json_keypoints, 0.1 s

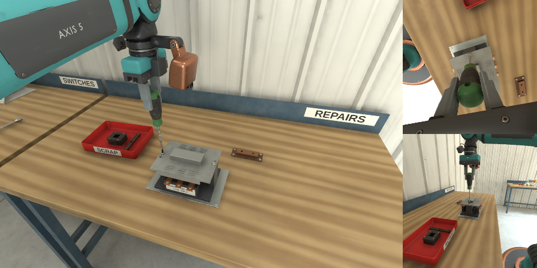R 560 -5 265, 0 -1 -100, 100 -6 0, 31. Base. Camera 146 -290 515, 76 28 -59, 34 -94 -2
{"arm": {"points": [560.0, -4.2, 384.7, 534.8, -3.5, 264.7, 585.7, -6.4, 264.8]}, "base": [0.0, 0.0, 0.000]}

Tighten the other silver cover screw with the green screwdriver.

{"arm": {"points": [562.9, -6.1, 382.6, 554.0, -0.1, 262.7, 570.3, -11.8, 262.5]}, "base": [-0.2, 0.2, 0.000]}
